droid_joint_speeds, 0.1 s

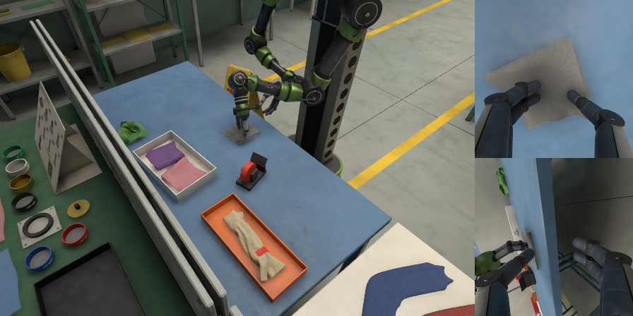R joints -94 -30 106 -99 -96 -77, 299 -53 7, 87 0 -50, -50 0 -87, 59, tips 0 -39 145, 12 37 147, -12 38 146. L joints -33 15 95 -43 -112 -96, 500 34 26, 0 1 -100, 38 93 0, 40, tips 0 29 146, 12 -28 147, -12 -28 147. Torso joints 578. Base. Camera 1140 888 944, -40 -57 -72, -80 60 -3

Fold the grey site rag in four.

[0.00, 0.00, 0.00, 0.00, 0.00, 0.00, 0.52, 0.000, 0.000, 0.000, 0.000, 0.000, 0.000, 0.000, 0.000, 0.000, 0.00, 0.00, 0.00, 0.00, 0.00, 0.00, 0.68, 0.000, 0.000, 0.000, 0.000, 0.000, 0.000, 0.000, 0.000, 0.000, 0.000, 0.000, 0.000, 0.00]
